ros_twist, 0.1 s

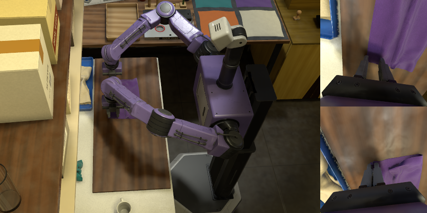R 517 -287 14, 0 0 -100, -100 2 0, 7. L 521 -76 24, 0 0 -100, -100 2 0, 31. Base. Camera 494 979 1540, -11 -58 -81, -99 10 6

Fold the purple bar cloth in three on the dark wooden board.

right_twist: {linear: {x: 0.000, y: 0.000, z: 0.000}, angular: {x: 0.00, y: 0.00, z: 0.00}}
right_gripper: {position: 0.006}
left_twist: {linear: {x: 0.007, y: -0.005, z: -0.031}, angular: {x: 0.00, y: 0.00, z: 0.00}}
left_gripper: {position: 0.031}
cmd_vel: {linear: {x: 0.000, y: 0.000}, angular: {z: 0.00}}
